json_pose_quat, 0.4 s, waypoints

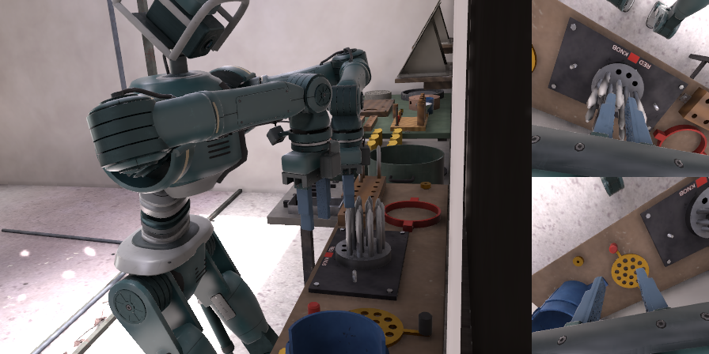R 374 -232 200, 1 0 -100, 30 95 0, 44. L 386 -2 145, 0 0 -100, -26 97 0, 15. Base. Camera 585 -1039 540, -33 90 -30, 94 32 -8
{"right": {"position": [0.374, -0.232, 0.200], "rotation": [0.004, 0.150, 0.989, 0.001], "gripper": 0.044}, "left": {"position": [0.386, -0.002, 0.145], "rotation": [0.000, 0.130, -0.992, -0.002], "gripper": 0.015}, "base": [0.000, 0.000, 0.000]}

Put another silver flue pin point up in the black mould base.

{"left": {"position": [0.381, 0.049, 0.176], "rotation": [-0.001, 0.120, -0.993, -0.002], "gripper": 0.026}}
